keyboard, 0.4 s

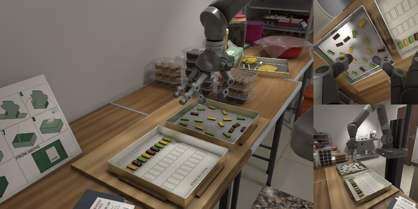R 193 440 995, 1 100 -1, -95 0 -31, 50, tips 0 -46 176, 30 123 159, 0 27 178, -30 123 159. Camera 608, 0 43 90, 100 1 0

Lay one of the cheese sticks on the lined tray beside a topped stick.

> d44 f38 w47 e9 x22 thumb 0 14 0 middle 0 -4 0
